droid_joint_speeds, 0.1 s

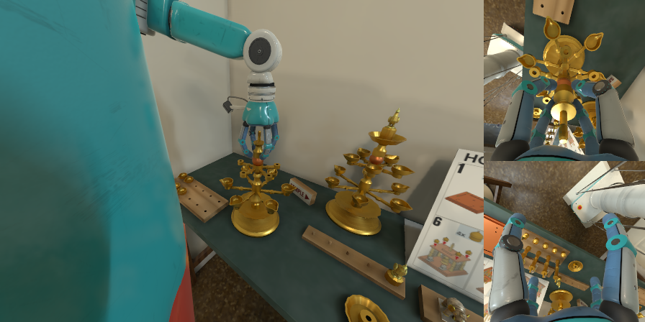R joints 64 47 -69 137 76 -94 6, 276 -150 251, 0 0 -100, -8 100 0, 126, tips 0 -73 123, 72 0 123, 0 72 123, -72 0 123. L joints 56 89 -70 123 85 -71 -52, 350 389 240, 0 0 -100, 18 98 0, 32, tips 0 23 123, 23 0 123, 0 -23 123, -23 0 124. Torso joints 555. Base. Head 60 28. Camera 121 79 417, 44 76 -47, 87 -50 0

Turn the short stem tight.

[0.00, 0.00, 0.00, 0.00, 0.00, 0.00, 0.00, 0.00, 0.000, 0.000, 0.000, 0.000, 0.000, 0.000, 0.000, 0.000, 0.000, 0.000, 0.000, 0.000, -0.08, -0.01, 0.11, -0.01, 0.01, -0.04, 2.09, 0.75, 0.000, 0.000, 0.000, 0.000, 0.000, 0.000, 0.000, 0.000, 0.000, 0.000, 0.000, 0.000, 0.000, 0.000, 0.000, 0.00, 0.00, 0.00]
